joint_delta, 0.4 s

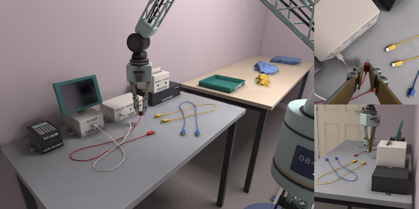R joints 68 45 102 0 33 69, 326 -728 903, 0 1 -100, -68 73 0, 18. Torso joints 159. Camera 1011 -2 1358, -69 -61 -39, -67 74 1

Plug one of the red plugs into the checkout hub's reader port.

R519511476491507244482
